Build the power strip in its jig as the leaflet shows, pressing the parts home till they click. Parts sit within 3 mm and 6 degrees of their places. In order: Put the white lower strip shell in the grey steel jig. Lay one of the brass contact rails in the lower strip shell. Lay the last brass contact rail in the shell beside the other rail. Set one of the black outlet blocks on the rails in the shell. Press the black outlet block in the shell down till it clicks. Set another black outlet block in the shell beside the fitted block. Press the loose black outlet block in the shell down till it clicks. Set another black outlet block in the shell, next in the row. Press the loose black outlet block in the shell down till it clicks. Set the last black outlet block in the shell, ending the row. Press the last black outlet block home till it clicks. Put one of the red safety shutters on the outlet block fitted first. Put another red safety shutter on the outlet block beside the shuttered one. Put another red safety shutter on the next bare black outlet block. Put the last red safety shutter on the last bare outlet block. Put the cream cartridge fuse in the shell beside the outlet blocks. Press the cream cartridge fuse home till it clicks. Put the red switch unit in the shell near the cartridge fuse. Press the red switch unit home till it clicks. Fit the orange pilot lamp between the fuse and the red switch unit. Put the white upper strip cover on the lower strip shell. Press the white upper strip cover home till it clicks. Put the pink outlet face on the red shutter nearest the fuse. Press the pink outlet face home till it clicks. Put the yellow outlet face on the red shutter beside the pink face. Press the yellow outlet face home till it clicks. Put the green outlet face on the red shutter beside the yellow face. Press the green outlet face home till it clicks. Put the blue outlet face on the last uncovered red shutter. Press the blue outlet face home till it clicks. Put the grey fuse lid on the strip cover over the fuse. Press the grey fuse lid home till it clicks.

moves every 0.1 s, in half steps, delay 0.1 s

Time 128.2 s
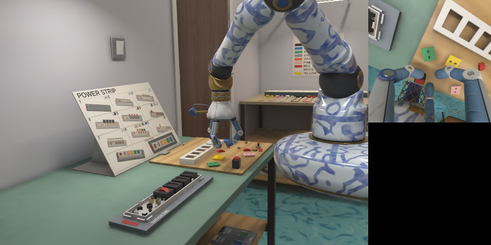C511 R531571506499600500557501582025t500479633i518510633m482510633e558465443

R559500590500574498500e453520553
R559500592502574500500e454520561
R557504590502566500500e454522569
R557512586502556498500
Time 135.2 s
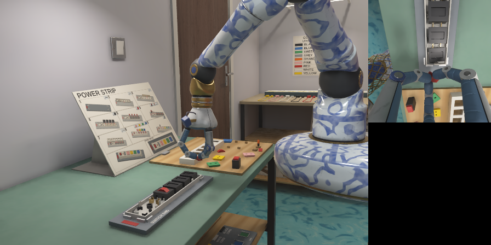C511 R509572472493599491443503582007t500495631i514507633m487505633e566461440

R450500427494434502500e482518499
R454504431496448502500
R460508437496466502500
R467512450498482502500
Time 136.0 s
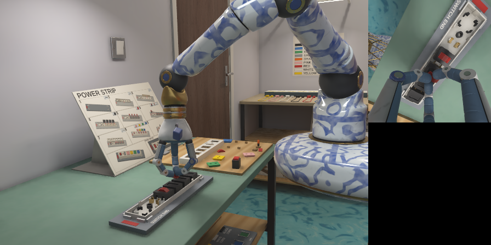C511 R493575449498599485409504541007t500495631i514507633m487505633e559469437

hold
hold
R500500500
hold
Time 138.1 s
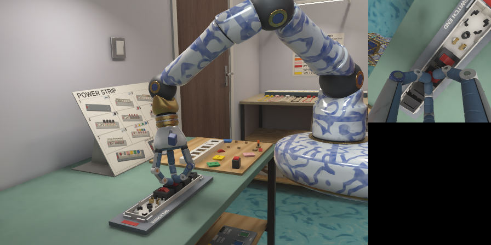C511 R493580449509597478408516535007t500495631i515507633m488505633e552475440

hold
Rt500497500i497500498m502502498
Rt500491501i500502499m498503499
Rt500488501i501503499m496505500
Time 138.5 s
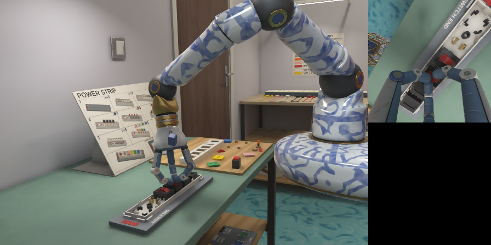C511 R493580449509597478408516535008t500493631i515507633m488505632e552475440

Ri502503500m496504501
Rt500495501
Rm497502501
hold
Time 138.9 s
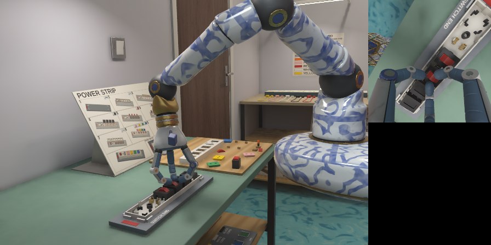C511 R493580449509597478408516535020t500482632i516509633m485508632e552475440

R500500500502500500500
R500492500508500502500m498502501
R500484500514502505500
R502474498519502509500m500500501
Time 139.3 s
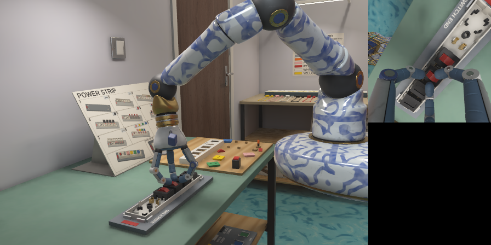C511 R493580449508598481408515535023t500481633i517510633m483510632e553475439

R502470496523502509500m501499500
R502472496521502509500
R500478498518500507500
R500486500512500505500
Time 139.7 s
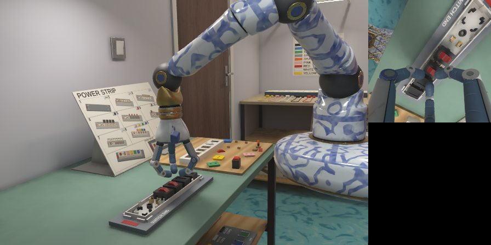C511 R493574449502600495408504538023t500481633i517510633m483510633e560472433

hold
hold
hold
R511496513t500494500i505503500m495503500
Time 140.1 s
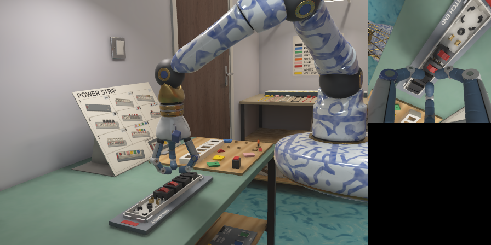C511 R493572449500600500408500538022t500481633i517510633m483510633e562472431

R524492530500504500500t500490500i508505500m491505500
R541492553500520500500e515478509
R554494569500538498500e517476509
R558498574500556498500i502501500e516480507
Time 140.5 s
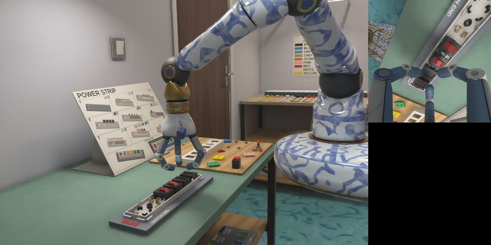C511 R496571453499600500409500541036t500474633i522513633m478513633e564469432

R556500570500568500500e512486503
R554500567502574500500e508492500
R554500567502576498500e506494500
R552500567500574498500e500498502
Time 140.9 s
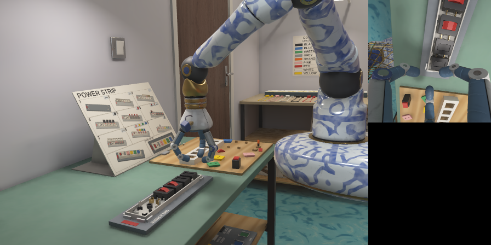C511 R509571470499600500440500580042t500471633i525514633m475515633e567465434

R552500567500574498500e496500504
R552500565502574498500e494502504
R552500565502572500500e490504505
R552500567500574500500e484506507
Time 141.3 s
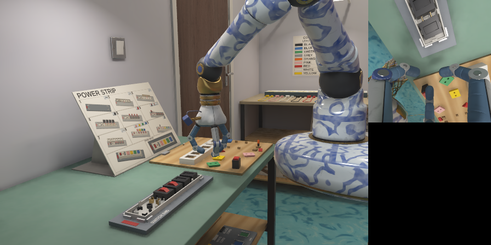C511 R521571485500600499490501600042t500471633i525514633m475515633e567464435

R552500567500574498500
R552502565502574498500
R552502565502572498500
R552500567500572498500e467514522
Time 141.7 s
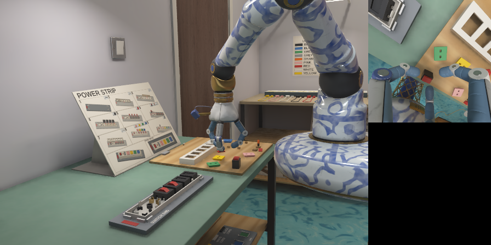C511 R532572499500600499544501590042t500471633i525514633m475515633e563465438

R552500567500574500500e462518526
R552500565502574500500
R552500565502574498500
R552500567500574498500
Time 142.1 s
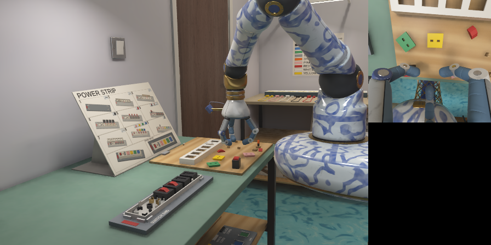C511 R543572513499600499584501554042t500471633i525514633m475515633e555468444

R552502567500572498500
R552500567502574498500e458524558
R552502567502572498500e458528562
R552510567502562500500e459526574
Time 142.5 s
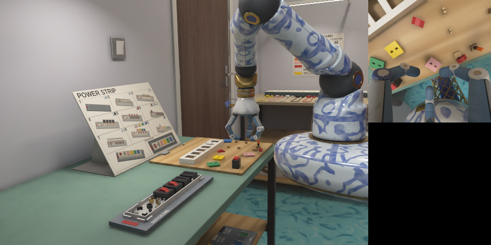C511 R554572527500600499600500502042t500471633i525514633m475515633e546471456

R552522565500550500500e463526584
R539532548500530500500
R524538532
R511536515502502498500
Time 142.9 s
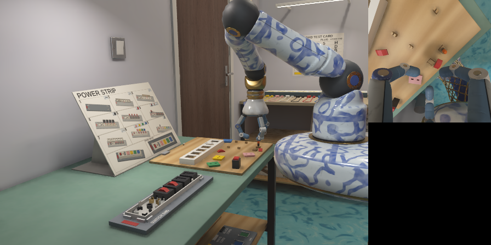C511 R564576540499600499594500466042t500471633i525514633m475515633e539476473

R504530506
R500516500
hold
hold
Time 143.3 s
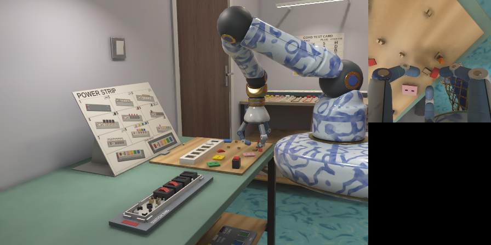C511 R566582542500600500594500465042t500471633i525514633m475515633e537480478

hold
R500506500
R500512500502502502500
R500516500
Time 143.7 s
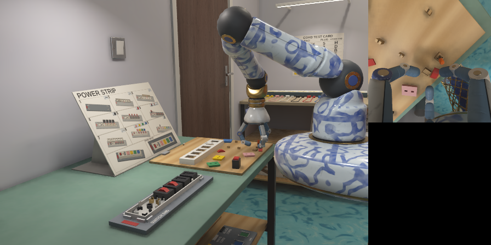C511 R566583542500600500594500465042t500471633i525514633m475515633e537480478

R502518500500502500500
R502516500
R500512500500500500500t500502500i498499500m502499500
R500506500500494500500t500504499i497498499m503498499
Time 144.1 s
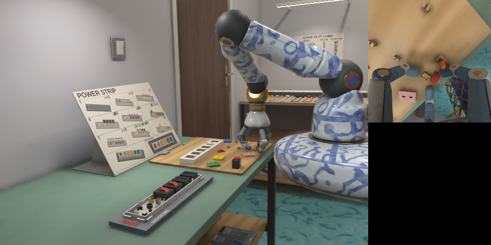C511 R566587542500600500593500464042t500471633i525514633m475515633e536482479

R500502500500488500500t500502500i498499500m502499500
R500500502500482500500t500502499i498499499m503499499e498502500
R500500500500480500500t500499500i501500500m501500500
R500500500500486500500i501500500
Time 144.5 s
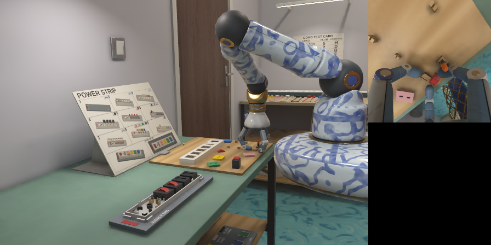C511 R566587542500600500596500473036t500474632i522513632m477513632e536482480

hold
hold
Rt500503500i498499500m502499500
Rt500505500i496498500m504498500
Rt500505500
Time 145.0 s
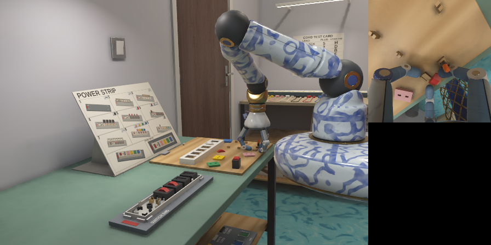C511 R566587542500600500597500477036t500473632i523513632m478513632e536482480

Rt500504500i496498500m504498500
Rt500503500i501500500m499500500
Rt500499500i498499499m502499499
Rt500500498i496498497m504498497
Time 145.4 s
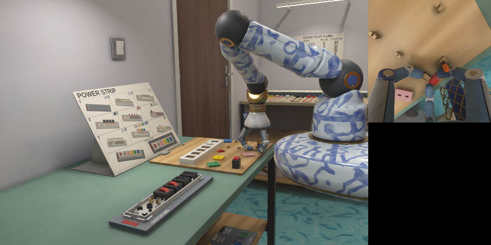C511 R566587542500600500597500477030t500478633i521512633m480512633e536482480

R500500500m504498498
R500498500t500502499i495497498m505498498
R500486500
R500472500
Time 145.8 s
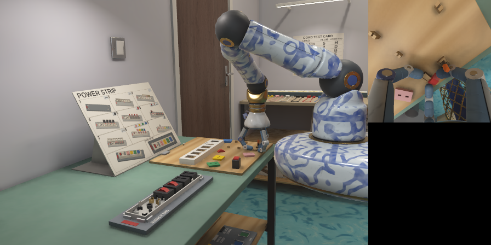C511 R566587542500600500597500477029t500478631i520511632m479510632e536482480

R500464500i495499498
R500466500
R500480500500500500500
hold
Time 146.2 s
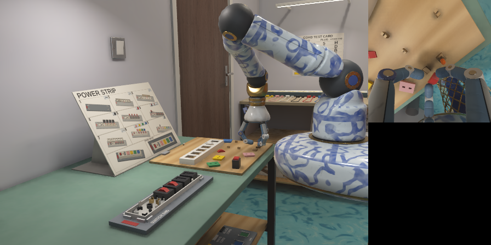C511 R566581542500600501597500477028t500479631i521510632m480510632e538478477

hold
R500498500
hold
R500500500
hold
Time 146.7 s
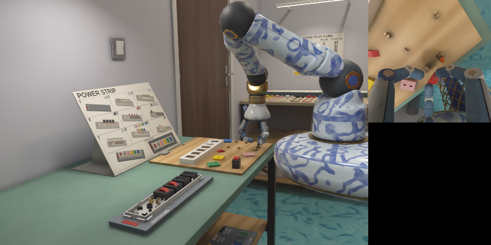C511 R566580542500600501597500477028t500480631i521510632m480510632e538477477

hold
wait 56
R489496511500504500500
R479494521500508500500e492514506
R470496532498522500500
